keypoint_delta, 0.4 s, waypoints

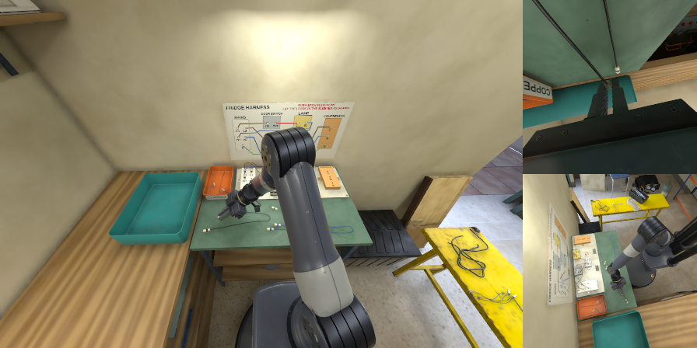R -172 664 405, -74 64 -21, 27 0 -96, 10. Base. Head 0 45. Camera 728, 0 71 71, 100 0 0

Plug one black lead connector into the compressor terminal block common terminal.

R591394515559544471563544495 B500500500 E499500
